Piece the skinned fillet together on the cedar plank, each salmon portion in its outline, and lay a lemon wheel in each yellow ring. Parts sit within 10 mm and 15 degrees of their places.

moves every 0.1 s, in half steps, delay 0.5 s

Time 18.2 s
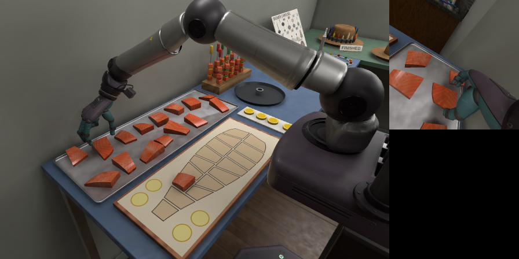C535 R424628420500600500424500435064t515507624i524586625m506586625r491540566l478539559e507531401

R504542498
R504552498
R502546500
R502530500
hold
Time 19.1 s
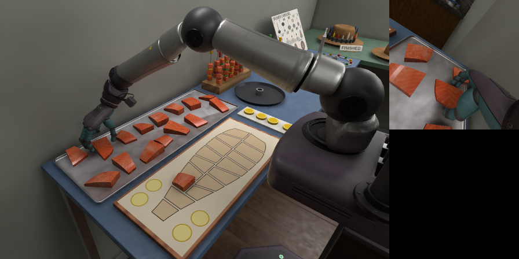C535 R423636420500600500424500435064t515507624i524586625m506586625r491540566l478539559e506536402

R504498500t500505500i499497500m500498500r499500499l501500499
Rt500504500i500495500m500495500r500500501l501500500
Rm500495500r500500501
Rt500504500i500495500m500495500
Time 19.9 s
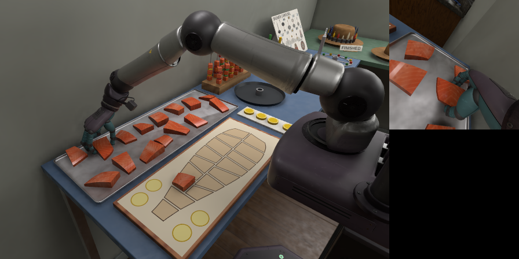C535 R423638420500600500424500435052t515513624i524579625m506581625r490540566l479539559e506538402

hold
Rt500505499i499497500m500496499r500500499l500500499
Rr500500497l500500498
Rl500500497
Rr500500497
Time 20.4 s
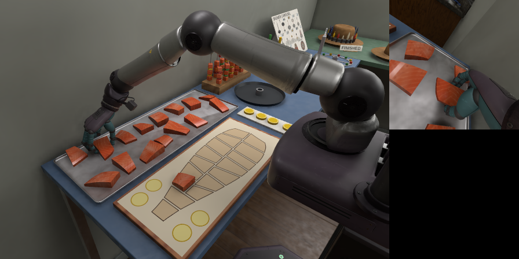C535 R423638420500600500424500435047t515514625i524575625m506577626r490540566l479539559e506538402

R502496500l500501498
R502492500r500501498
R502476500l500501499
R506456501
R516438500
R534430502
R570434506t500505499i500497499m500497499e540410503
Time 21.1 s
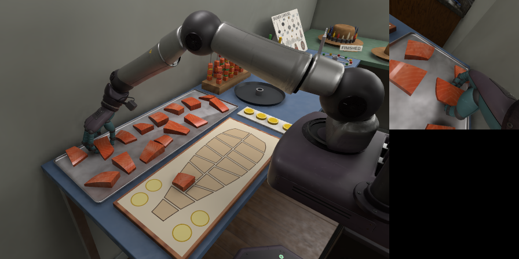C535 R423638420500600500424500435046t515515624i523574626m506576626r490540562l479539556e506538402

R610446509
R642464510t500505500
R658480510
R664490509
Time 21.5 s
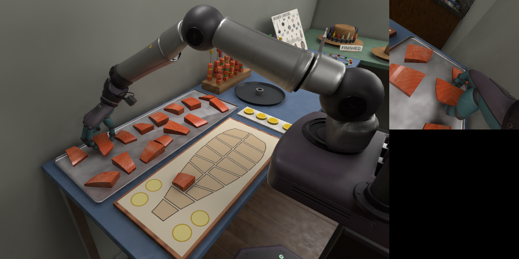C535 R424633420500600500424500435045t515515624i523574626m506576626r490541561l479540555e507533402

R666496511
R666498511e571440526
R668500511
R666500511
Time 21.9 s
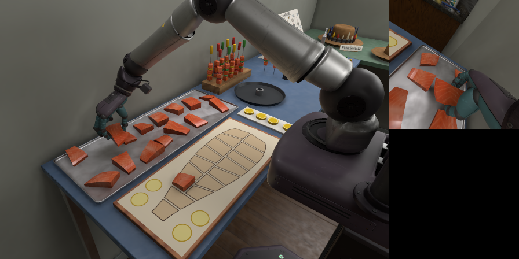C535 R439623422499600500424500435044t515515624i523573625m506575625r490541561l479540555e515517402

R666500511498498498500
R666500511
R666500511
R666500511
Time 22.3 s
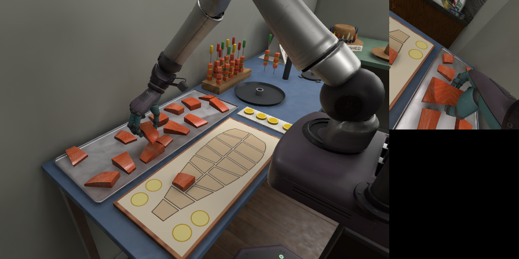C535 R465622423499600500424500435044t515515624i523573625m506575625r490541561l479540555e527504405

R666500511
R666500511
R664500511e563486527
R662498510
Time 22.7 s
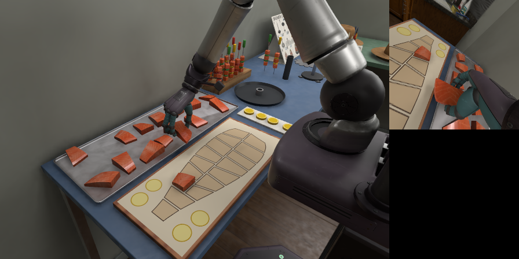C535 R493622426499600500424500435044t515515624i523573625m506575625r490541561l479540555e538496409

R658500510
R640506508500498500500
R618514507
R582520505
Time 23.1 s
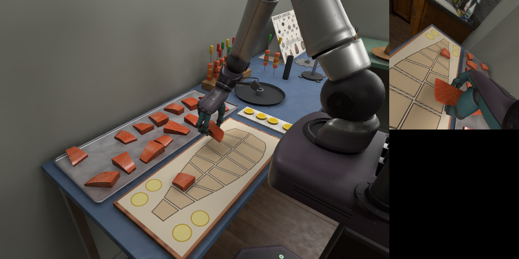C535 R520623428499600500424499435044t515515624i523573625m506575625r490541561l479540555e549492413

R552522502
R524516501
hold
R504502498
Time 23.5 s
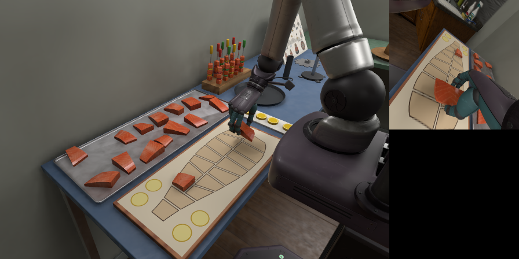C535 R546623430499600500424499435044t515515624i523573625m506575625r490541561l479540555e559491418

R502500498
hold
hold
R498506498500498500500
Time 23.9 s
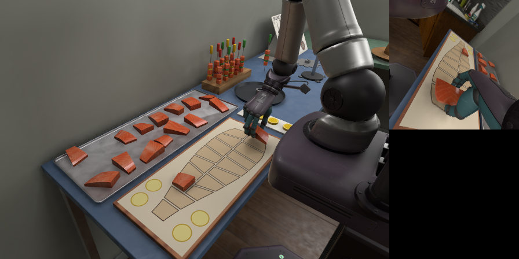C535 R557626430499600500425499434044t515515624i523573625m506575625r490541561l479540555e562493423

R494514497500496500500
R494526497
R496536498
R500538498
R502534498
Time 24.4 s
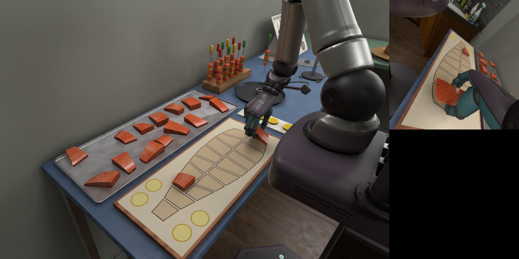C535 R557627430500600500425499434044t515515624i523573625m506575625r490541561l479540555e562494423

hold
hold
R500502498
hold
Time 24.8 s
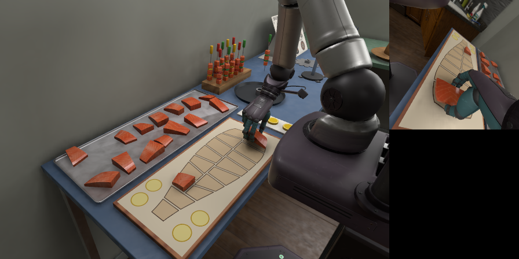C535 R556631430500600500426499433044t515515624i523573625m506575625r490541561l479540555e561497426

hold
hold
R502498498t500504500i500500501m500498500
R504494500t500499500i500505501m500503500r500500502l500500501
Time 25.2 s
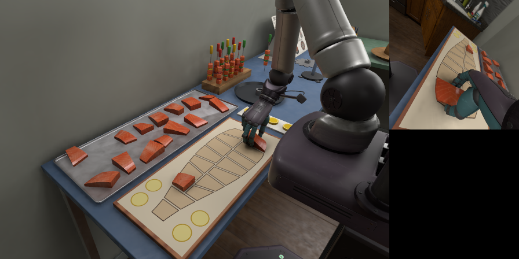C535 R556635430500600500426499433044t515515624i523573625m506575625r490541561l479540555e560500429

R504478500t500495500i500510500m500509500r500499503l500500502
R500458500t500493500i500510500m500509500r500499504
R486440496m500507500l500500502
R464436494i500503500
R423444487502500502500m500501500l501499502
R383456483
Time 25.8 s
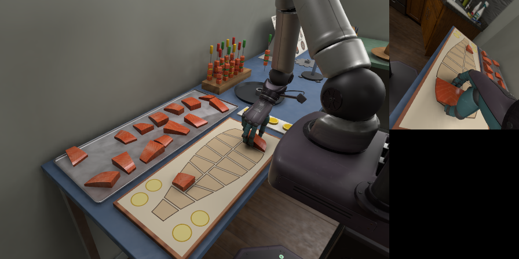C535 R557635430500600500426499433048t515514625i524576626m506577625r491541562l478540556e560500429

R354472477502500502500l500499501e464478448
R340486476502502502500
R336494475504502504500
R336498475
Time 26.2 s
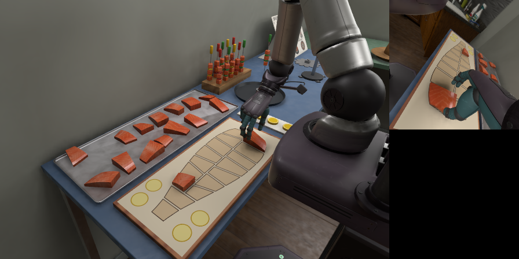C535 R553625430500600500426500433063t515508625i524585626m506586625r491540565l478540558e560494422

R334498475504502504500
R334498475504502504500
R334498475
R334498475504502504500
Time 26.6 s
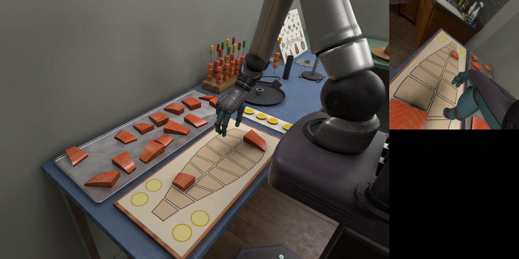C535 R529621427499600501426500433063t515508625i524585626m506586625r491540566l478539559e554489413

R334498477
R334498477504502504500
R334498477504502504500
R336498477504502504500e430552478
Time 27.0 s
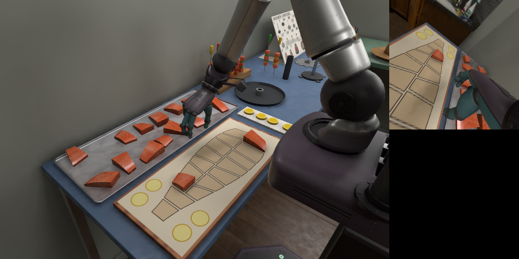C535 R501621423497600503425500434063t515508625i524585626m506586625r491540566l478539559e545491408

R336498477504502504500e430558476
R336498477504502504500e427566473
R336498477504502504500e425576469
R335498479506500505500e423586467
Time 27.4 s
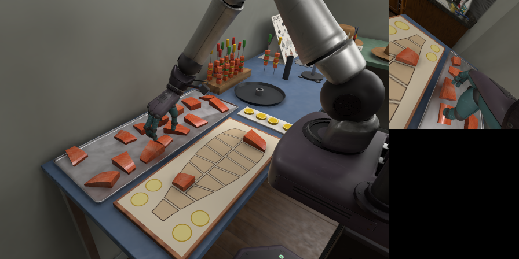C535 R473621419496600504425500434063t515508625i524585626m506586625r491540566l478539559e533497404

R337502479e425600469
R341508480504502504500e427616473
R361520482504502502500e436626483
R387532487504502502500
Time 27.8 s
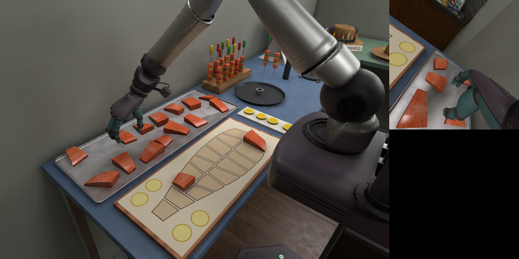C535 R445621415495600506424500435063t515508625i524585626m506586625r491540566l478539559e521506400

R426536492
R460534497
R484522498
hold
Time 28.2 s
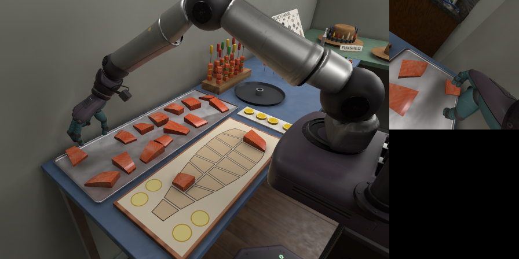C535 R418622411493599508424500435063t515508625i524585626m506586625r491540566l478539559e509521394

hold
hold
R504500502
hold
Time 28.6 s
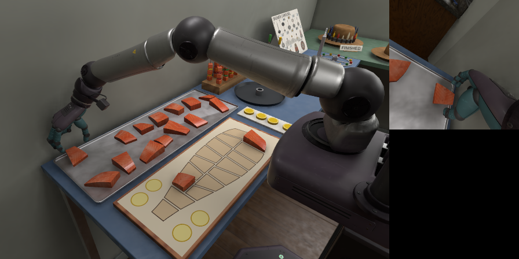C535 R405627409493599509423500436063t515508625i524585626m506586625r491540566l478539559e502539393

R504512502t500502500m500499500
R504532500t500506500i500497500m500497500r499500499l501500499
R504548500500500502500t500501500i500499500m500499500r499500500l501500500
R504550500t500505500i500497500m500497500r500500499l500500499
R504538500t500501500i500499500m500499500r500500501l500500501
